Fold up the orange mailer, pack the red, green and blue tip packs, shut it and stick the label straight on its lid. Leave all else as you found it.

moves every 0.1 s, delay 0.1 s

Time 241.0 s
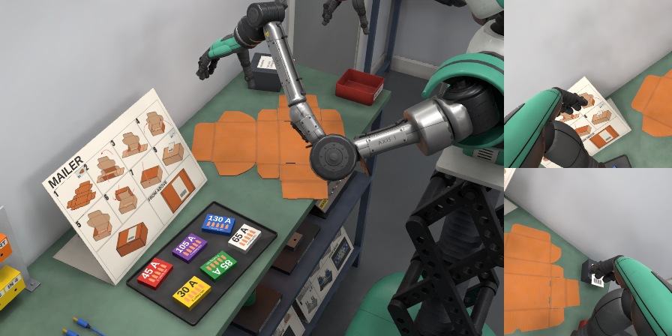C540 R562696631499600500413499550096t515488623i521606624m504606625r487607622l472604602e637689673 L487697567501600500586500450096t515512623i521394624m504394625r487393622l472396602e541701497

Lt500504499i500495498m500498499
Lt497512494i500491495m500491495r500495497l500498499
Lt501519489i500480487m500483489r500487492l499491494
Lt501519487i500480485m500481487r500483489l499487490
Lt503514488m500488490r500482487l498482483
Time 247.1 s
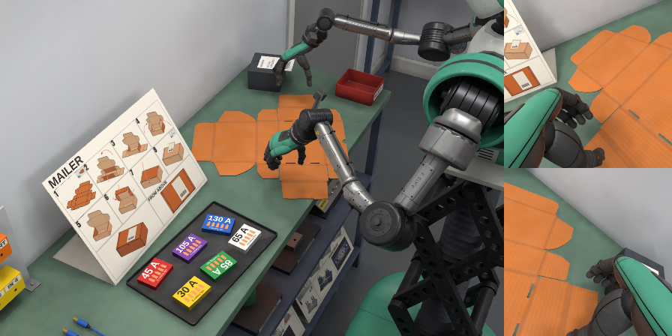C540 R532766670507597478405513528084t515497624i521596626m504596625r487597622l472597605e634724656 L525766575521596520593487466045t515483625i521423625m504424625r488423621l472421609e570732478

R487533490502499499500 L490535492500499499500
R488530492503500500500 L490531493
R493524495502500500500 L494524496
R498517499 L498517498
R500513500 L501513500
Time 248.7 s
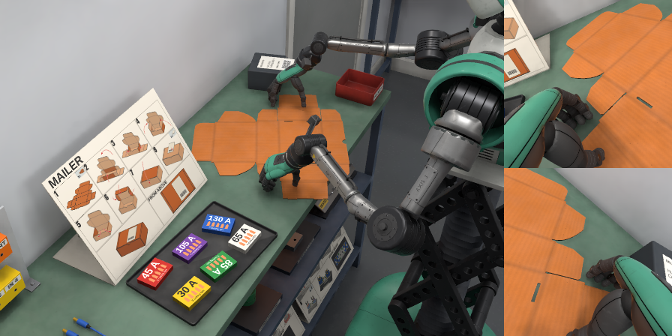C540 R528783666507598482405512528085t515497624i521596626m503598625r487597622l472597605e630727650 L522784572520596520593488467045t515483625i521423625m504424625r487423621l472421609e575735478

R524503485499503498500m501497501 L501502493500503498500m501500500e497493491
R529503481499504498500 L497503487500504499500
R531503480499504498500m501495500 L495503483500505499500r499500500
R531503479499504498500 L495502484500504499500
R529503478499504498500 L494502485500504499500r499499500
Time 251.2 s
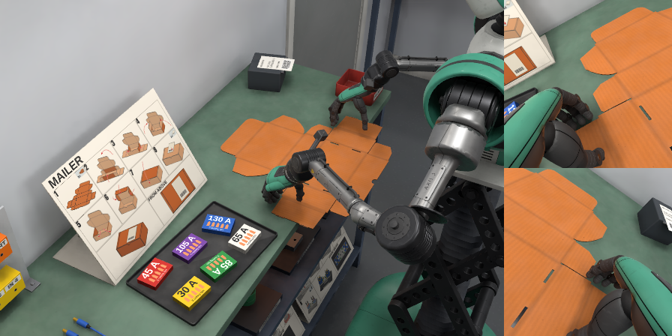C540 R572778633505598480412513546084t515497624i521596626m504595626r487597622l472597605e675738650 L524778555524596516585487449045t515483625i521423625m504423625r487424622l472421609e574719460

Lr500499500
Lr500499500
Lm501500500
hold
hold
B495504495
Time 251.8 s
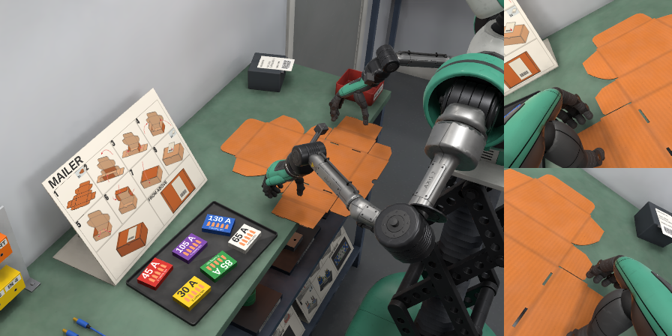C540 R572775633505598480412514546084t515497624i521596626m504596626r487597622l472597606e674737651 L524775555524596516585487449045t515483625i521423625m504423625r488423622l472421609e573718459

B486510486
B477518475
B470524468
B465528463
B463528462
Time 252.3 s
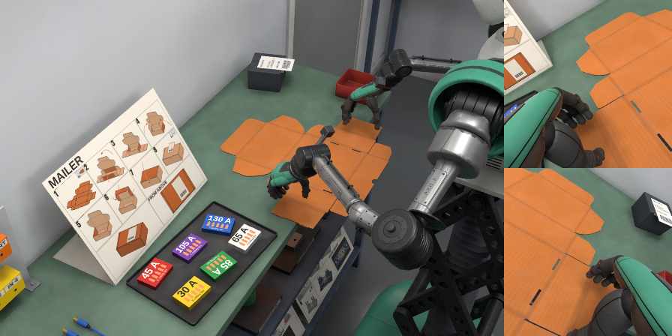C540 R582775627503598479416514552084t515497624i521596626m504596626r487597622l472597605e683737639 L529775552525596514581486443045t515483625i521423625m504423625r488423622l472421609e571718454

B466526464
L499500502 B472522470
B481516479
B490508489
R499501503
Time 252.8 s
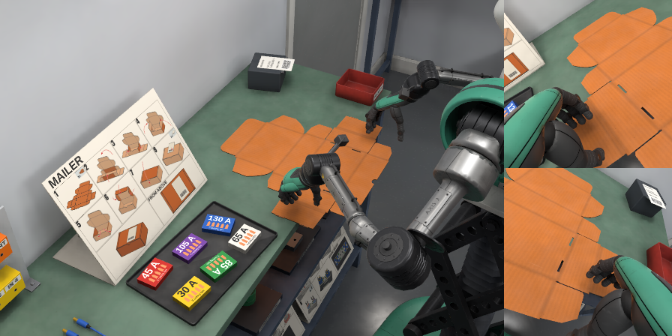C540 R596775615501598480421513560084t515497624i521596626m504596626r487597622l472597605e699737616 L535775546527596512575487435045t515483625i521423625m504423625r488423622l472421609e567718445

hold
hold
hold
hold
hold
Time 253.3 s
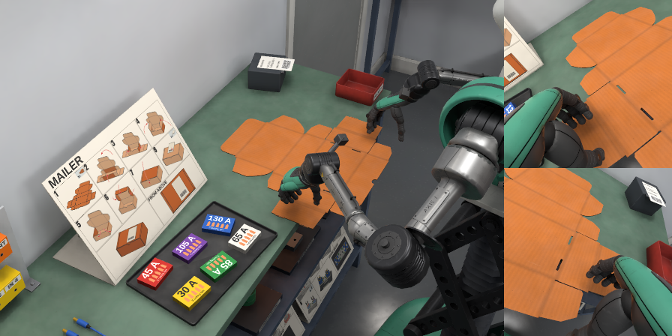C540 R596775616501598479422514561084t515497624i521596626m504596626r487597622l472597605e700737615 L535775547527596511575487435045t515483625i521423625m504423625r488423622l472421609e567718444

hold
hold
hold
hold
R490500497501487502500 L511500504502501504500
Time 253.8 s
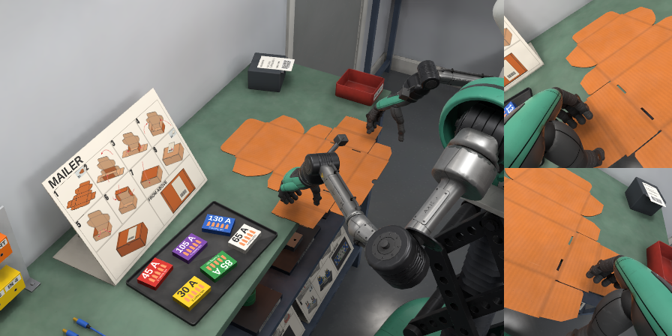C540 R596775616501598479422514561084t515497624i521596626m504596626r487597622l472597605e700737615 L535775547527596511575487435045t515483625i521423625m504423625r488423622l472421609e567718444

R479500495503474503500 L522500510504503509500
R472501495504466504500 L529500513504504511500
R472501496503466504500 L528500514504504512500
R472501496503466505500 L528500514505504511500
R473500495503466505500 L529500513505504511500
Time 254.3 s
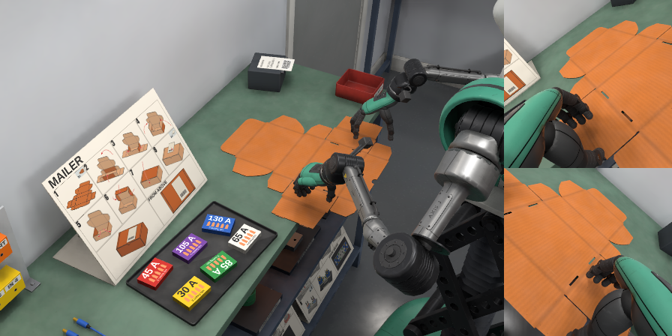C540 R586775614505599485402508520084t515497624i521596626m504596626r487597622l472597606e693735619 L545775552512598516573502431045t515483625i521423625m504423625r488423622l472421609e571721443

R473500494503466505500 L528500512505504511500
R473500494503466505500 L529501513505504511500
R472501495503466505500 L528501513505504511500
R473501495503466504500 L528500513505504511500
R473501495503466504500 L528500513505504512500
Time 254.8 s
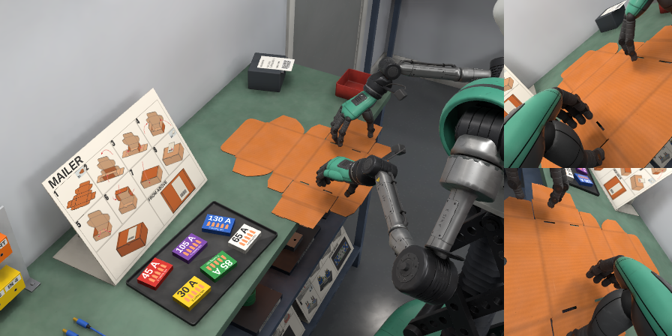C540 R572776611504600494407501463084t515497624i521596626m504596626r487597622l472597606e677732623 L559775559495597524566522428045t515483625i521423625m504423625r488423622l472421609e581729443

R473500495503466505500 L528501513505504512500
R473500495504466505500 L528501513505504511500
R475501496504468505500 L527501512505504511500e524511503
R480505496503475503500 L526505509510508511500
R487508498502484502500 L523509505514512511500
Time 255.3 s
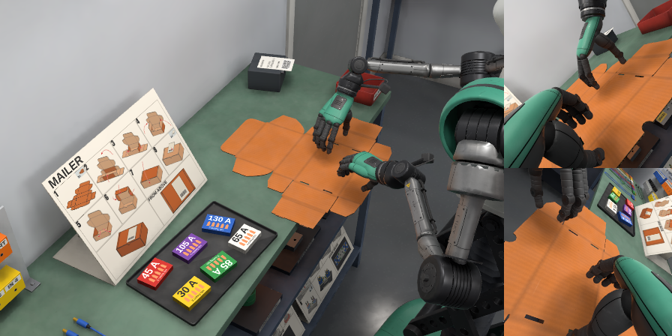C540 R559777609498600501442500418084t515497624i521596626m504596626r487597622l472597606e655727621 L571775565478591534555540427045t515483625i521423625m504423625r488423622l472421609e595737445

R494509499501492501500 L519511500514514509500
R499508500 L513509499512512507500
R501507500 L510507499511511506500
R500507500 L509506501511510505500
R500506500 L508508499508508504500
